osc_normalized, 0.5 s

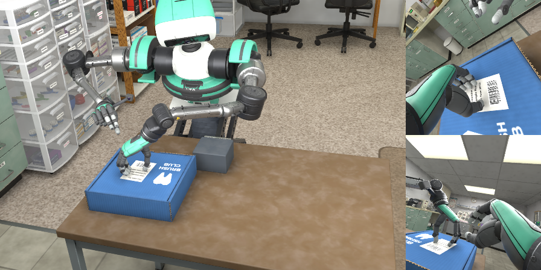R 554 -146 170, 69 62 -39, 50 -1 87, 20, tips 15 29 125, 24 64 126, 6 64 125, -10 40 66, -21 40 59. L 656 -33 88, 0 -1 -100, -24 97 -1, 37, tips 18 -21 124, 21 -73 125, 4 -74 125, -12 -75 121, -27 -77 109. Base. Camera 1818 584 926, -83 -27 -49, -29 96 -5

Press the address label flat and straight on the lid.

[0.000, 0.000, 0.000, 0.000, 0.000, 0.000, 0.57, 0.000, 0.000, 0.000, 0.000, 0.000, 0.000, 0.000, 0.000, 0.000, 0.000, 0.000, 0.000, 0.000, 0.000, 0.000, 0.159, -0.015, 0.002, 0.000, 0.000, 0.000, 0.20, 0.000, 0.000, 0.000, 0.000, 0.000, 0.000, 0.000, 0.000, 0.000, 0.000, 0.000, 0.000, 0.000, 0.000, 0.000, 0.000, 0.000, 0.000]
